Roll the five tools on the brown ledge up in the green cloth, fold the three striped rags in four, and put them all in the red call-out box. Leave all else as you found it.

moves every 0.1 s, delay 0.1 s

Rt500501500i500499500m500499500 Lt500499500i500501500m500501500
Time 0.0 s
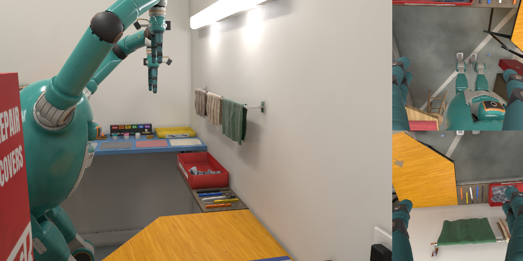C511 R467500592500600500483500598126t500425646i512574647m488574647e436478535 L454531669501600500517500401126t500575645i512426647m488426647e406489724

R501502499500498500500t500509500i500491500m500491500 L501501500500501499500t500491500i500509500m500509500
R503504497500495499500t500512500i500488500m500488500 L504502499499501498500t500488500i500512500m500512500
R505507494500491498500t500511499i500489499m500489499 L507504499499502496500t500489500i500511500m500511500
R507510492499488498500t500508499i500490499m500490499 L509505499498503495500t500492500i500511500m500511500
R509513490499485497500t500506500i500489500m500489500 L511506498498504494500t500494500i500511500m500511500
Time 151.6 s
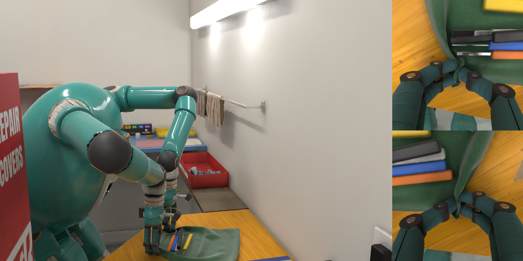C511 R469642515500600500483500401000t500492643i512508644m488508645e454551450 L477641552500600500484500401000t500508644i512491645m488492645e490536608

Rm500492497
Rt500510495i500492497
R500502500
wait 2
R500500500 L500500499
R500498500 L500499499
R501496499 L500496500
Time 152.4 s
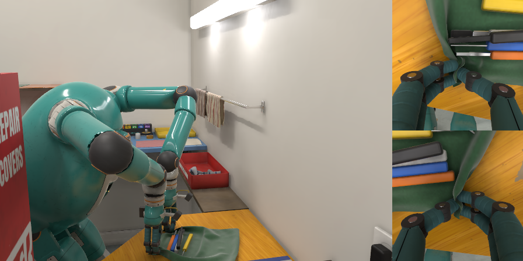C511 R469642515500600500483500401000t500495643i512507644m488507645e454551450 L477641552500600500484500401000t500507643i512493645m488493645e490536608

R501494499 L500494500
R501492499 L501493500
R502492499 L502492500
R502493500 L502492499
R502493500 L503493499
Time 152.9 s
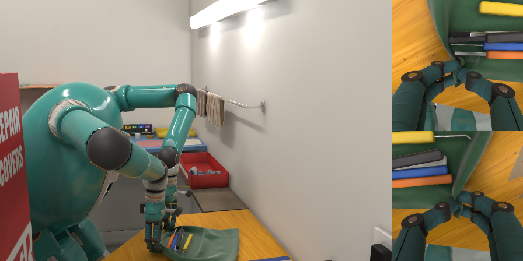C511 R470638515500600500483500401000t500495643i512507644m488507645e454549449 L478638552500600500484500401000t500507643i512493645m488493645e490534609

R503493499 L504494499
R505493499 L504494499
R506494499 L505494499
R506494499 L506494499
R506495499 L507495499
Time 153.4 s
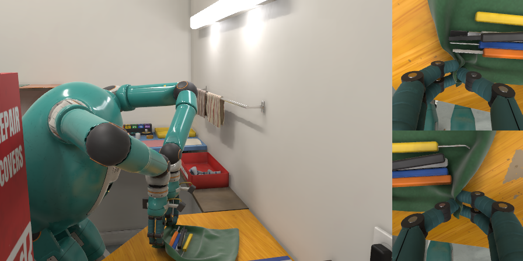C511 R473634514500600500483500401000t500495643i512507644m488507645e453546449 L480634551500600500484500401000t500507643i512493645m488493645e491532610

R507496499 L507496499
R505497499 L505497499
R504498499 L503498499
L502499500
hold
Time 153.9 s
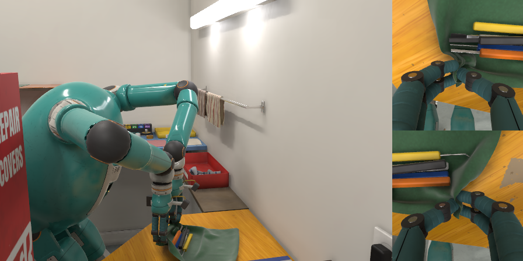C511 R475632514500600500483500401000t500495643i512507644m488507645e453545449 L483632551500600500484500401000t500507643i512493645m488493645e491531611

L500500500
hold
hold
hold
hold
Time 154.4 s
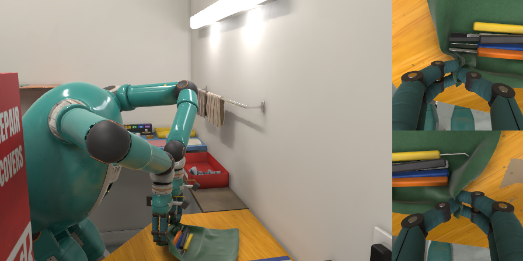C511 R475632514500600500483500401000t500495643i512507644m488507645e453545449 L483632551500600500484500401000t500507643i512493645m488493645e491531611

hold
hold
hold
hold
hold
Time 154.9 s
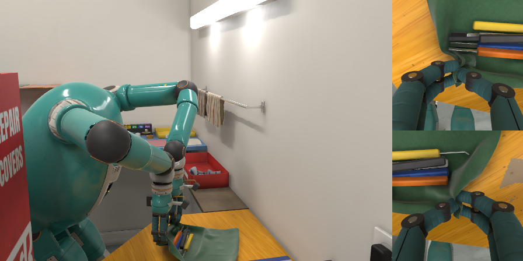C511 R475633514500600500483500401000t500495643i512507644m488507645e453545449 L483632551500600500484500401000t500507643i512493645m488493645e491531611

hold
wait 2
R501498500 L502499500500500501500
R503497500500499501500 L503497499500500502500
R505496499500499503500 L505495499501500503500
R506495499500500504500 L506495499501500504500
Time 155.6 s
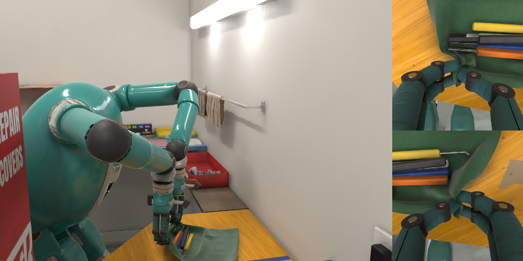C511 R476632514499600500484500401000t500495643i512507644m488507645e454544449 L483632551498600500483500401000t500507643i512493645m488493645e491532612

R508495499501500504500 L507495499501500504500
R509495499501500504500 L508496498501500504500
R509497498501500505500 L509497498501500505500
R508499498501500505500 L509499498501500505500
R508499498500500505500 L509500499500500505500
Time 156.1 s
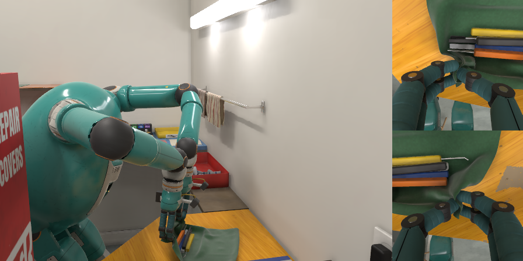C511 R480629513491600502484500401000t500495643i512507644m488506645e455543450 L487629550490600502483500401000t500507643i512493645m488493645e492534613

R509500499500500505500 L508500499500500505500
R509501499501500505500 L509500499501500505500
R509501499501500505500 L509501498501500505500
R508500498501500504500 L508501498501500504500
R507500499501500503500e506500505 L507501498500500504500
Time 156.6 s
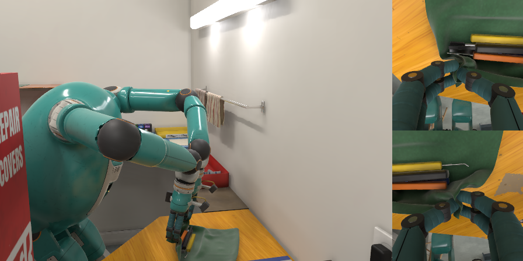C511 R484630512481598503484500401000t500495643i512507644m488506645e458544452 L492629549481598503483500401000t500507643i512493645m488493645e492540613

R506501500500500503500e506499504 L505501499500500503500
R505501500500500502500 L504501500
L502500499500500501500
L501500499
hold
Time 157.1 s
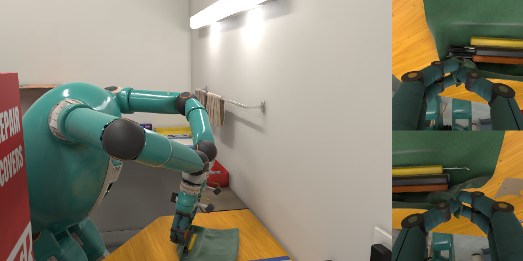C511 R487630512477597504484500401000t500495643i512507644m488506645e461544454 L495629549476597504483500401000t500507643i512493645m488493645e492543612

hold
R502500499501500501500 L502500500
R504501499501500502500 L504500500499500501500
R506502498502501502500 L505501499498499503500
R507502498503501503500 L507502500497499503500
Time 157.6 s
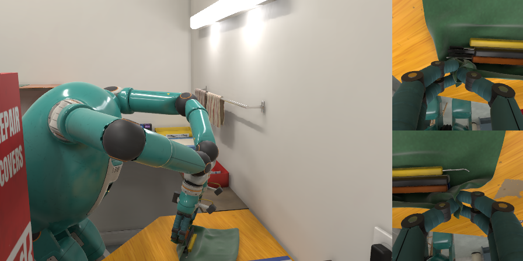C511 R488630512475597505484501401000t500495643i512507644m488506645e461545454 L495630548475597503483498401000t500507643i512493645m488493645e492543612

R508502498503501504500 L508503500497499504500
R509503499504501504500 L509503499496498504500
R509504498504501504500 L509503499496498504500
R509504498504501504500 L509504499496499504500
R509504498503501503500 L509504499496499504500
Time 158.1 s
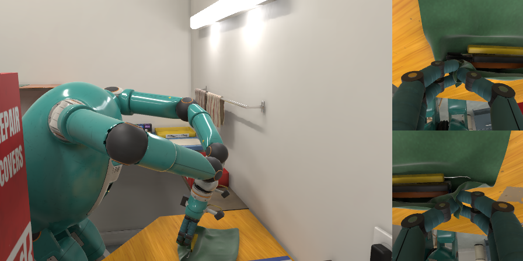C511 R492632511468594512481506402000t500495643i512507644m488506645e462547455 L500631548468595496487491401000t500507643i512493645m488493645e493548614

R509504498503501503500 L508504499496498504500
R508505498503502503500 L508505499497498504500
R508506498504502503500 L508506499497499505500
R508506498504501503500 L508506499496499505500
R508507498503501503500 L508507499496498504500
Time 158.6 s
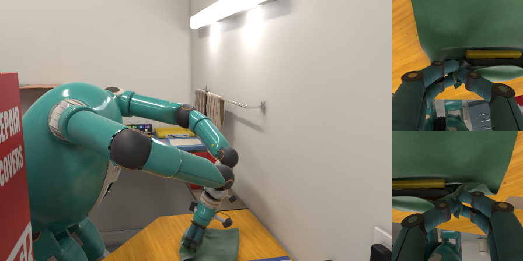C511 R496634510464591518478511403000t500495643i512507644m488506645e464551457 L504633547461591489490484402000t500507643i512494644m488493645e492555614

R507507499503501503500 L507507499497498503500
R505506499503501503500 L506506499497498503500
R504505499502501502500 L505504499498499503500
R503503500 L503504500499499502500
R502502499501500501500
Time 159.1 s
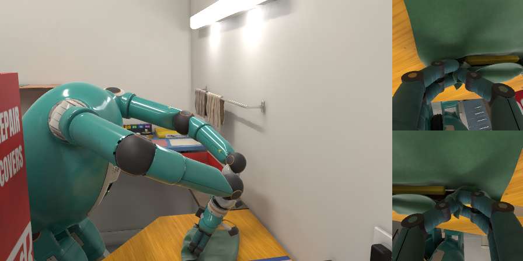C511 R500637509459588524476515404000t500495643i512507644m488506645e466555460 L508637547454587483494478403000t500507643i512494644m488493645e490561612

L501501500
R500500500500500500500
hold
hold
hold
R503501499500500499500 L502501500499500499500
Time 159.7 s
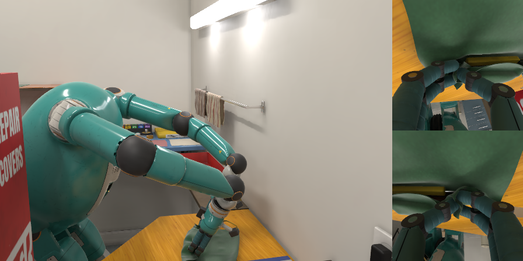C511 R500637509458588525476516404000t500495643i512507644m488506645e467555460 L508637547454587482495477403000t500507643i512494644m488493645e489562611

R505502499 L505502499499500498500
R506503499499500498500 L506503499499500497500
R506503499499500498500 L505503499499500497500
R506503499499500498500 L506503500499500497500
R505503500 L505503500
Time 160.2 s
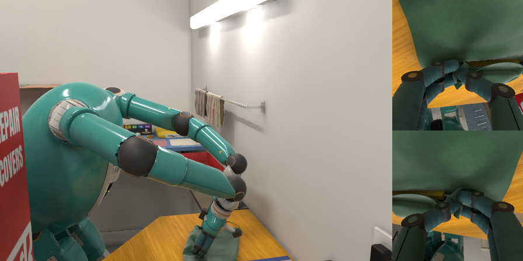C511 R503639509461589524476515404000t500495643i512507644m488506645e467556461 L510638546458589481494476403000t500507643i512494644m488493645e489562611

R503502500500500499500 L503502500500500499500
L501500500500500499500
hold
L501500500
hold
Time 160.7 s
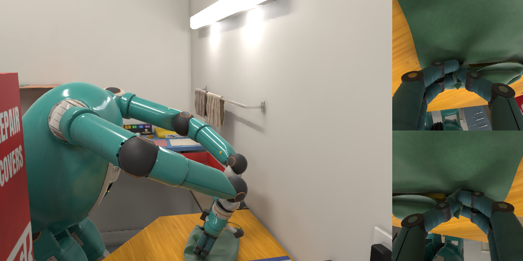C511 R504639509462589524477515404000t500495643i512507644m488506645e468556461 L511639546460589480493476403000t500507643i512494644m488493645e489562611

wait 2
R500500499t500507497i500495498m500495498 Lt500493497i500505498m500505498
Rt500495500i500506500m500506500 L500500501t500505500i500494500m500495500
R501499498t500482502i500516502m500516502 L501500502t500517502i500484502m500484501
R501499497t500479503i500519502m500519502 L501500503t500520503i500481502m500482502
R501499497t500484502i500514502 L501499503
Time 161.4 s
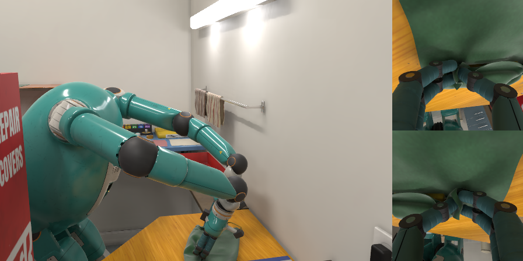C511 R504639508462589524477515404006t500489643i512512645m488512645e468556461 L512639547460589480493476403007t500512643i512488645m488488645e489562611

R500500497 L502499502
R501500497 L502499502
R501499496 L501500502
R501499497 L501500503
R500499497 L501500503
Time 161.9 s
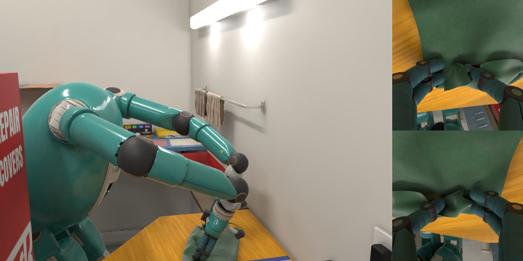C511 R504639506462589524477515404036t500473645i512525647m488526647e467556461 L513639548460589480493476403036t500527646i512474647m488474647e490562612

R500500498 L501500502
L501500501
hold
R500500500
hold
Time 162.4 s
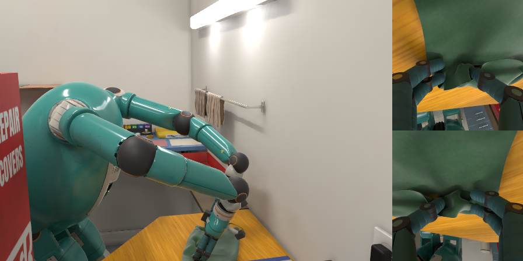C511 R505639505462589524476515404036t500473645i512526647m488526647e467556460 L513639549460589480493476403036t500527646i512474646m488474647e490561613

hold
R502492498499500497500t500492500i500509500m500508500 L502492501501500497500t500508500i500492500m500492500
R504485497498500495500t500483500i500517500m500516500 L505485502502501494500t500516500i500484500m500484500
R504480497497500493500t500482500i500518500m500518500 L506480503502500491500t500518500i500482500m500482500
R503481497495502491500 L504481502503498490500
R501484498494508493500e491481491 L501484501504493492500e505473509
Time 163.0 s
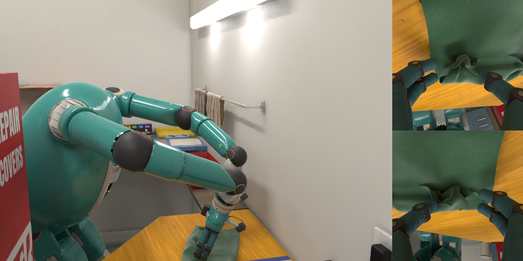C511 R506633504468592521478514404063t500459646i512539647m488539647e465551458 L515633550467593483491479403062t500541646i512461647m488461647e492555617

R498489500494513495500 L497490500505487495500
R496492502494515496500 L495492499506484496500
R494493503494515496500 L494493499506484496500
R494493503494516496500 L494493499506485496500
R493494503495516496500 L492494499506485496500
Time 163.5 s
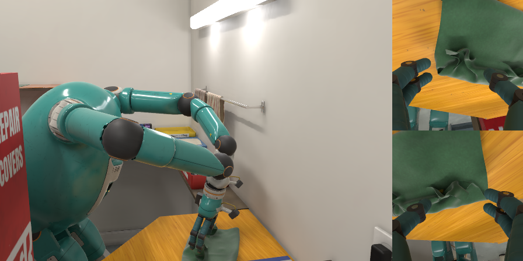C511 R505627504482597515458507410075t500454645i512545647m488545647e460544454 L514627550482597486511488401074t500546646i512455647m488455647e494543620

R492496504495516496500 L491495498506485496500
R491497504494515496500 L491496498505485495500
R491497504494515497500 L491497498505484495500
R492497504494516497500 L491498499506484496500
R493498504494516496500 L492499498506485496500
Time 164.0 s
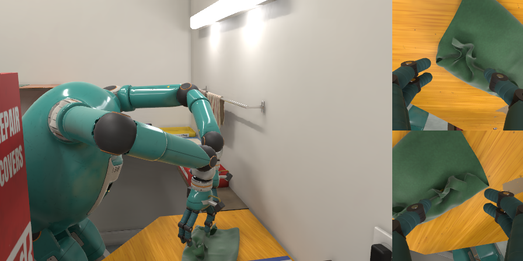C511 R501625506493599508433502425075t500454645i512545647m488545647e457540451 L509625549493599492539496408074t500546646i512455647m488455647e493533617

R493499504494516496500 L493499498506485496500
R494500504496516498500 L493499498504484497500
R495500504498516499500 L494499499502483499500
R495500504499517500500 L494500499501483500500
R495500504499517500500e502498501 L495500498500483500500
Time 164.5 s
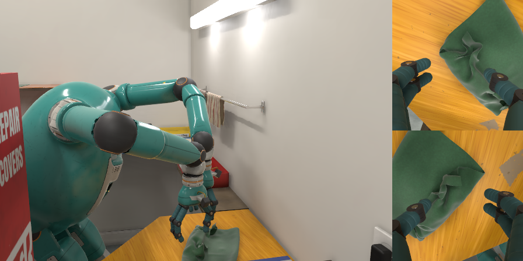C511 R498624508500600501414501449075t500454645i512545647m488545647e457540451 L506624548500600500565500424074t500546646i512455647m488455647e490528611

R496500504500517500500e502497501 L494500498500483500500e497494494
R496500503500517500500 L494500499500483500500e496491494
R496499503500517500500 L495499498500483500500e496492494
R495500504500517501500 L495501498500483500500e498498495
R496500504500517501500 L496500497500483500500e497496495
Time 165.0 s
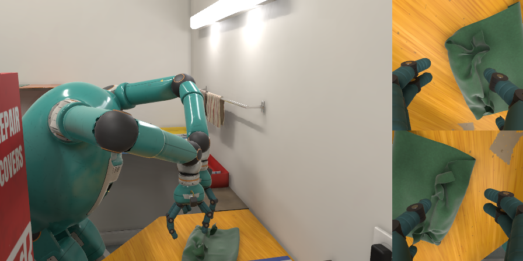C511 R495624510501600500402501479075t500454645i512545647m488545647e457540452 L502624547500600500586500448074t500546646i512455647m488455647e489525608

R496500504500517500500 L495500497500483500500e497496495
R496500503500516500500 L495500498500484500500
R497500503500514500500 L496500498500486500500
R498500503500511500500 L498500498500490500500
R498501502500507500500 L498500499500493500500
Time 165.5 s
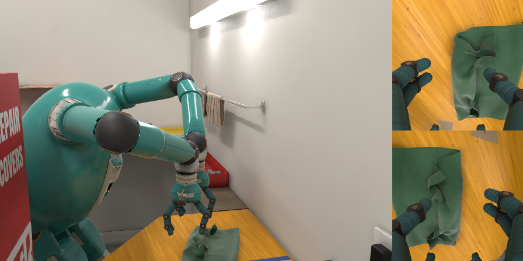C511 R493624512500600500400500510075t500454645i512545647m488545647e458540452 L500624546500600500597500477074t500546646i512455647m488455647e487523605

R499501501500504500500 L499499500500496500500
R500500500
L500500500
hold
Lt500505500i500495500m500495500
R499501502 L501500503499500500500t500513500i500487500m500487500
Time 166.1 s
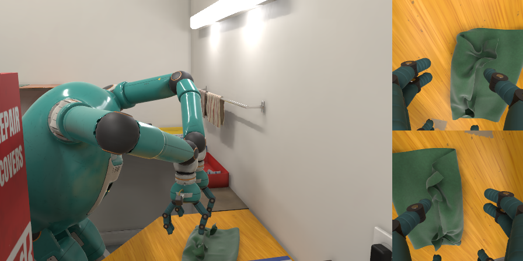C511 R493624513500600500401500517075t500454645i512545647m488545647e458540452 L500624546500600500599500483074t500546646i512455647m488455647e487522605

R499502505 L502500507498500501500t500515500i500483500m500483500
R498504508 L504500512497500501500t500513500
R498505510 L505500516495500501500t500507499
R498506512 L506500518494500501500
R498507513500499501500 L507501519494500501500
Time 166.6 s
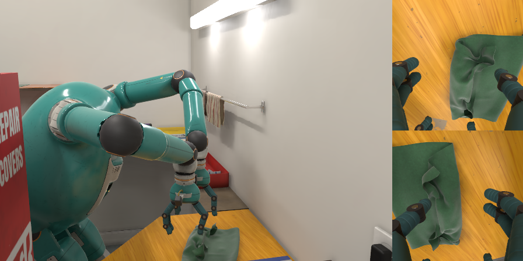C511 R492626516500600500401500517075t500454645i512545647m488545647e460542453 L501624550499600495599500483109t500563646i512438647m488438647e489521611

R497507511 L507501519494500501500
R498506510 L507501519493500501500
R498506510 L507501519493500501500
R499507510 L507501519493500501500
R500507510 L507503518493500502500
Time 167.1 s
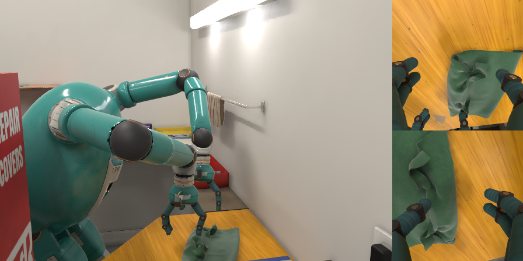C511 R491629522499600500401499516075t500454645i512545647m488545647e465546457 L505625560497598482599500483110t500564645i512437647m488438647e492521627

R500506509 L507505517494500502500
R501506509 L507506517494500501500
R502507508 L507506517493500501500
R502506507 L506507515493500501500
R502505507 L506507513494500501500
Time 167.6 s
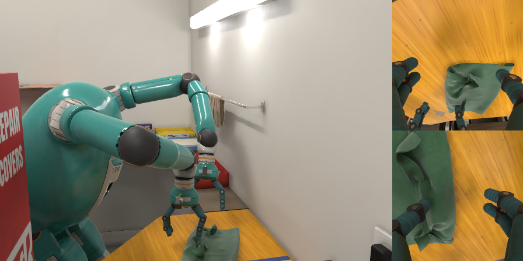C511 R491633527499600500401499516075t500454645i512545647m488545647e468550461 L508627570495595470599500483110t500564645i512437647m488437647e494525643

R502504505 L505505510496500501500
R501503503 L504504507497500501500
hold
R500501500 L500501501
hold
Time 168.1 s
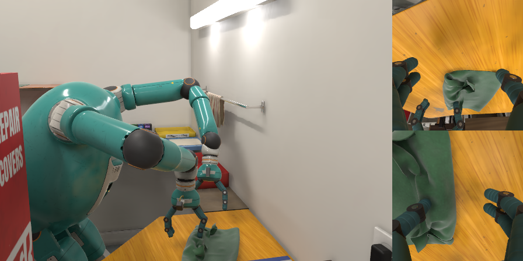C511 R492635529499600500401499516075t500454645i512545647m488545647e470552463 L511629574493593463599500483110t500564645i512437647m488437647e494531651

R500500500
hold
R501501500
R502502500
R503503500499500499500
R504504500
R504504499
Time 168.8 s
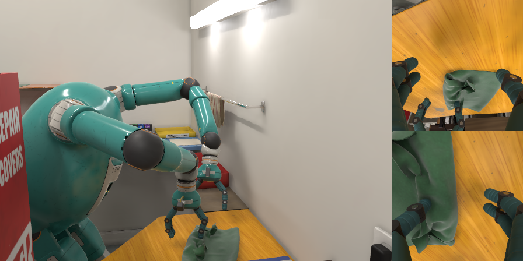C511 R493636529500600500401500516075t500454645i512545647m488545647e470553463 L511629574493593463599500483110t500564645i512437647m488437647e494530651

R505503499
R506502499
R507502499
R507502499e503497502
R507501499
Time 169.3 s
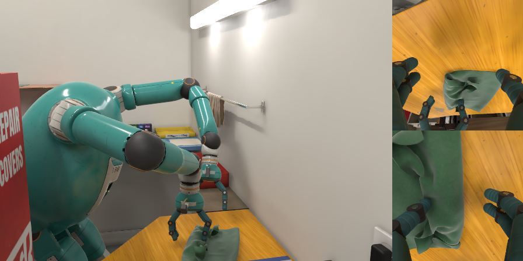C511 R496638529500600499401500516075t500454645i512545647m488545647e471553464 L511629574493593463599500483110t500564645i512437647m488437647e494530651

R507501499
R507501499
R506502499500500499500
R506503499500500498500
R505504499500500498500
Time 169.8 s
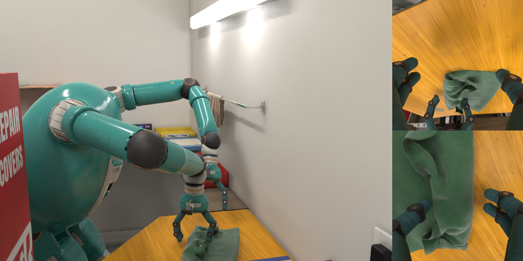C511 R500638528501600500401501516075t500454645i512545647m488545647e472553465 L511629574493593463599500483110t500564645i512437647m488437647e494530651

R504504499
R502503500500500499500
R502503500
R501502500500500499500
hold
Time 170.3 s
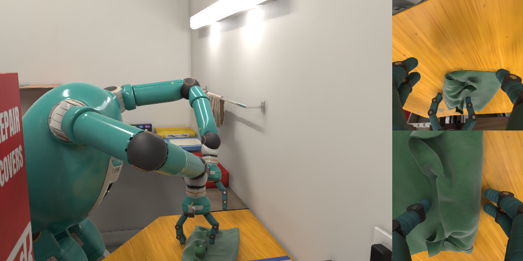C511 R502640528503600499401503516075t500454645i512545647m488545647e472554465 L511629574493593463599500483110t500564645i512437647m488437647e494531651

hold
Rt500504500i500496500m500496500
Rt500505500i500495500m500495500
Rt500505500
Rt500505500i500495500m500495500
R500501500500501501500t500505500i500495500m500495500
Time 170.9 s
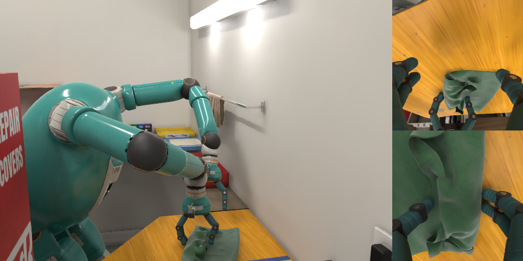C511 R502640528504600499401504516066t500458645i512541647m488542647e472554465 L511629574493593463599500483110t500564645i512437647m488437647e494531651

Rt500505500i500495500m500495500
Rt500505500i500495500m500495500
Rt500505500i500495500m500495500
Rt500505500i500495500m500495500
Rt500505500i500495500m500495500
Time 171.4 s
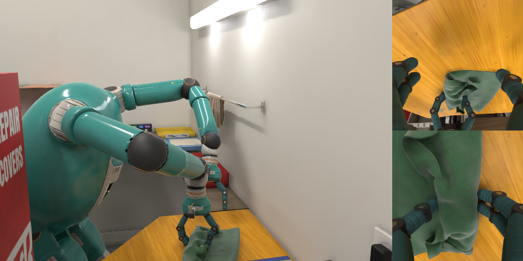C511 R502641528503600499402503517053t500465646i512535647m488535647e472554465 L511629574493593463599500483110t500564645i512437647m488437647e494531651

R500501500t500505500i500495500m500494500
R500501500500500501500t500505500i500494500
Rt500501500m500494500
Ri500494499m500494499
R499500500i500493499m500493499
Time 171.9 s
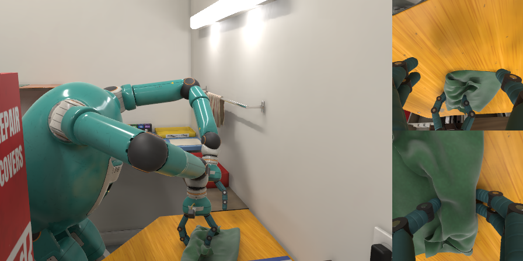C511 R502641528502600499401502517047t500467646i512531647m488531647e472554465 L511629574493593463599500483110t500564645i512437647m488437647e494531651

Rt500502499m500493499
R499501500500500501500t500501499i500494499
Ri500494499m500494499
Rt500501500i500494500m500494500
Rt500501500m500494500
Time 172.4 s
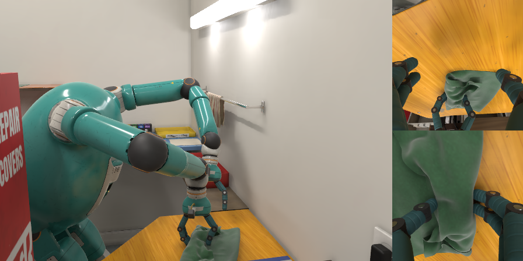C511 R501641528501600499401501517047t500463646i512527647m488527647e472555465 L511629574493593463599500483110t500564645i512437647m488437647e494531651

Rt500501500i500494500m500494500
Rt500501500i500493499m500493499
R500500500500500501500t500501500i500492499m500492499
R499501500t500500499i500492499m500492499
Rm500492499
